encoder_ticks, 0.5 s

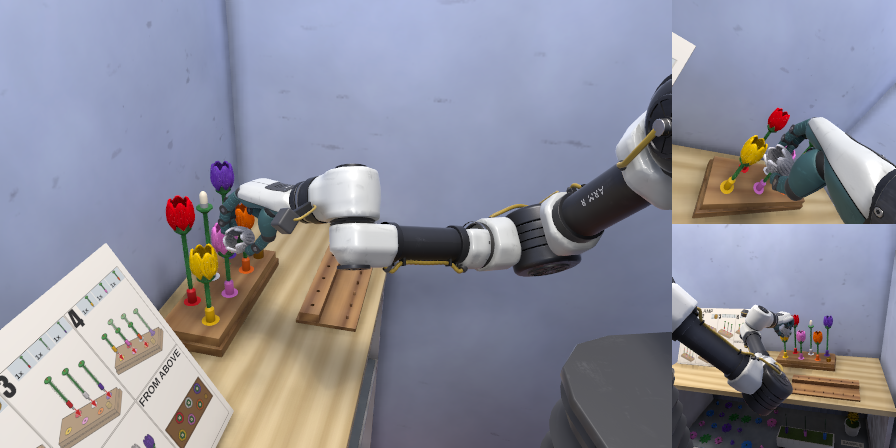R joints -4 41 113 -13 -64 66, 472 -483 196, 41 -27 -87, 64 -60 48, 34, tips 15 22 124, 23 71 125, 6 71 125, -10 42 58, -22 41 53. Torso joints 418. Base. Camera 410 216 597, -11 -87 -48, -99 11 3
2001,2519,3335,1900,1316,2799,34,15,22,124,23,71,125,6,71,125,-10,42,58,-22,41,53,418,0,0,2048

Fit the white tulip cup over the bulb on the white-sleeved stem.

2082,2539,3268,1877,1276,3024,19,15,27,123,23,68,125,6,69,125,-10,42,58,-22,41,53,418,0,0,2048
